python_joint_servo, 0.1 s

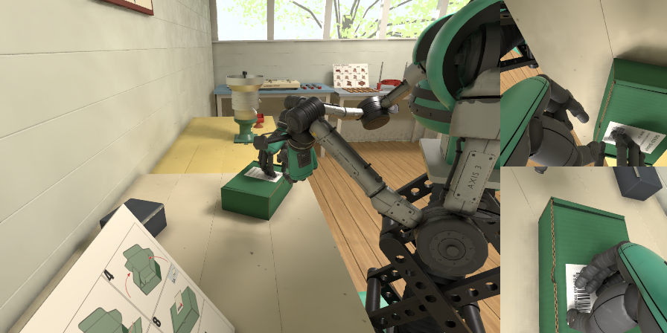R joints 40 24 -49 99 47 -76 -7, 455 -11 92, -8 -11 -99, 53 84 -14, 27, tips 15 25 125, 21 66 126, 4 68 125, -12 69 122, -28 71 110. L joints 2 15 -3 131 44 -105 167, 397 118 167, 59 -70 -40, 45 -12 89, 14, tips 15 -26 124, 15 -68 126, 6 -43 74, -10 -40 66, -21 -39 60. Torso joints 306. Base. Camera 184 785 470, 39 -83 -40, -91 -42 -1
right.servo_j([0.698, 0.421, -0.855, 1.726, 0.828, -1.322, -0.129])
right.gripper.move(0.027)
right.move_thumb(0.015, 0.025, 0.125)
right.move_index(0.021, 0.066, 0.126)
right.move_middle(0.004, 0.068, 0.125)
right.move_ring(-0.012, 0.069, 0.122)
right.move_little(-0.028, 0.071, 0.110)
left.servo_j([0.034, 0.257, -0.050, 2.293, 0.772, -1.834, 2.910])
left.gripper.move(0.014)
left.move_thumb(0.015, -0.026, 0.124)
left.move_index(0.015, -0.068, 0.126)
left.move_middle(0.006, -0.043, 0.074)
left.move_ring(-0.010, -0.040, 0.066)
left.move_little(-0.021, -0.039, 0.060)
torso.move(0.306)
base.move(0.000, 0.000, 0.000)

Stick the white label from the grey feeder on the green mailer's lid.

right.servo_j([0.737, 0.445, -0.820, 1.805, 0.870, -1.419, -0.092])
right.gripper.move(0.064)
right.move_thumb(0.015, 0.010, 0.124)
right.move_index(0.022, 0.093, 0.125)
right.move_middle(0.004, 0.091, 0.125)
right.move_ring(-0.012, 0.084, 0.122)
right.move_little(-0.028, 0.086, 0.110)
left.servo_j([0.032, 0.257, -0.049, 2.297, 0.772, -1.836, 2.912])
left.gripper.move(0.034)
left.move_thumb(0.015, -0.010, 0.124)
left.move_index(0.015, -0.083, 0.126)
